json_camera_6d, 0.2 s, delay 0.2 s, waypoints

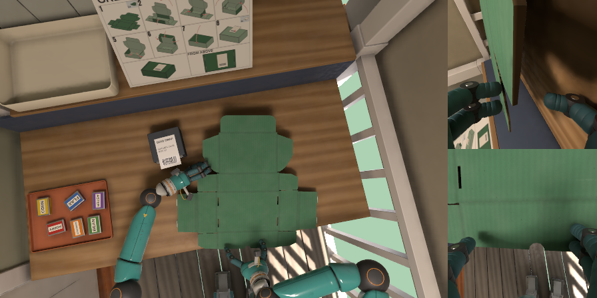R 77 365 1022, -23 -33 92, 97 -7 21, 116, tips 0 -67 146, 12 66 147, -12 66 147. L -65 54 1031, 79 -49 36, -42 -2 91, 44, tips 0 32 131, 12 -29 130, -12 -29 130. Base. Camera 1089, 1 -14 -99
{"right": {"position": [0.077, 0.365, 1.022], "rotation": [0.007, -0.941, -0.338, 0.974, -0.070, 0.215], "gripper": 0.116, "thumb": [0.000, -0.067, 0.146], "index": [0.012, 0.066, 0.147], "middle": [-0.012, 0.066, 0.147]}, "left": {"position": [-0.065, 0.054, 1.031], "rotation": [0.441, 0.870, 0.221, -0.422, -0.016, 0.906], "gripper": 0.044, "thumb": [0.000, 0.032, 0.131], "index": [0.012, -0.029, 0.130], "middle": [-0.012, -0.029, 0.130]}, "base": [0.000, 0.000, 0.000]}

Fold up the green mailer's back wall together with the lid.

{"right": {"position": [0.078, 0.364, 1.021], "rotation": [0.009, -0.942, -0.336, 0.972, -0.070, 0.224], "gripper": 0.116, "thumb": [0.000, -0.067, 0.146], "index": [0.012, 0.067, 0.148], "middle": [-0.012, 0.066, 0.147]}, "left": {"position": [-0.008, 0.035, 1.036], "rotation": [0.499, 0.832, 0.241, -0.298, -0.096, 0.950], "gripper": 0.046, "thumb": [0.000, 0.032, 0.129], "index": [0.012, -0.031, 0.130], "middle": [-0.012, -0.031, 0.130]}, "base": [0.000, 0.000, 0.000]}
